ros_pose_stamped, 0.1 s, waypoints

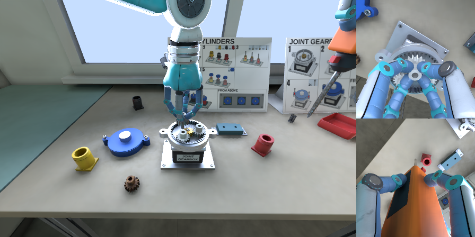R 374 -243 1164, 0 0 -100, 100 0 0, 35, tips 0 -24 122, 23 0 122, 0 24 122, -25 0 122. L 448 -12 974, 0 -1 -100, 97 -25 1, 11, tips 0 12 122, 13 0 123, 0 -13 122, -12 0 123. Base. Head 0 35. Camera 164 0 1160, 82 0 -58, 0 -100 0
right_pose: {position: {x: 0.3736, y: -0.2429, z: 1.1639}, orientation: {x: -0.709, y: -0.706, z: 0.002, w: 0.000}}
right_gripper: {position: 0.0352}
right_thumb: {thumb_x: 0.0000, thumb_y: -0.0244, thumb_z: 0.1224}
right_index: {index_x: 0.0234, index_y: 0.0000, index_z: 0.1223}
right_middle: {middle_x: 0.0000, middle_y: 0.0241, middle_z: 0.1222}
right_ring: {ring_x: -0.0252, ring_y: 0.0000, ring_z: 0.1224}
left_pose: {position: {x: 0.4483, y: -0.0119, z: 0.9740}, orientation: {x: 0.791, y: 0.611, z: -0.002, w: 0.005}}
left_gripper: {position: 0.0113}
left_thumb: {thumb_x: 0.0000, thumb_y: 0.0119, thumb_z: 0.1225}
left_index: {index_x: 0.0128, index_y: 0.0000, index_z: 0.1227}
left_middle: {middle_x: 0.0000, middle_y: -0.0128, middle_z: 0.1223}
left_ring: {ring_x: -0.0116, ring_y: 0.0000, ring_z: 0.1231}
base: {forward: 0.0000, left: 0.0000, turn_left: 0.000}
head: {pan: 0.001, tilt: 0.613}

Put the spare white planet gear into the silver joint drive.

right_pose: {position: {x: 0.3733, y: -0.2424, z: 1.1653}, orientation: {x: -0.708, y: -0.706, z: 0.000, w: 0.003}}
right_gripper: {position: 0.0201}
right_thumb: {thumb_x: 0.0000, thumb_y: 0.0023, thumb_z: 0.1076}
right_index: {index_x: -0.0116, index_y: -0.0010, index_z: 0.0983}
right_middle: {middle_x: 0.0000, middle_y: -0.0117, middle_z: 0.0983}
right_ring: {ring_x: 0.0117, ring_y: -0.0010, ring_z: 0.0974}
left_pose: {position: {x: 0.4483, y: -0.0112, z: 0.9615}, orientation: {x: 0.787, y: 0.617, z: -0.001, w: 0.005}}
left_gripper: {position: 0.0000}
left_thumb: {thumb_x: 0.0000, thumb_y: 0.0046, thumb_z: 0.1186}
left_index: {index_x: -0.0007, index_y: 0.0000, index_z: 0.1154}
left_middle: {middle_x: 0.0000, middle_y: -0.0011, middle_z: 0.1158}
left_ring: {ring_x: 0.0022, ring_y: 0.0010, ring_z: 0.1153}
base: {forward: 0.0003, left: 0.0000, turn_left: 0.000}
head: {pan: 0.004, tilt: 0.612}
